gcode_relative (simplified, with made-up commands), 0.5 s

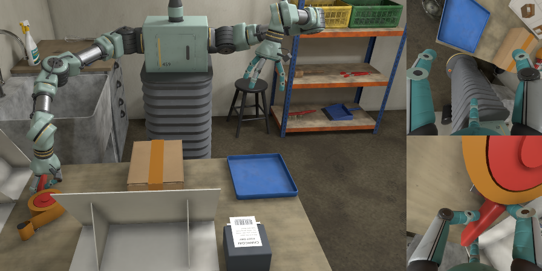R 594 -448 871, -2 -15 -99, 24 -96 14, 72, tips 0 4 133, 34 34 146, -69 41 146. L 414 311 1193, 16 -24 -96, 83 -49 26, 142, tips 0 82 147, 71 -41 146, -71 -41 147. Base. Camera 1575 80 1695, -85 2 -53, 2 100 0

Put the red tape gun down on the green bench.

T1 G91 G1 X0.9 Y-0.8 Z0.1 A0.0 B-0.2 C0.4 S55.1
T1 M100 (thumb) 0.0 -21.1 14.2
T1 M100 (index) 9.3 3.8 3.7
T2 G91 G1 X-0.2 Y0.4 Z0.0
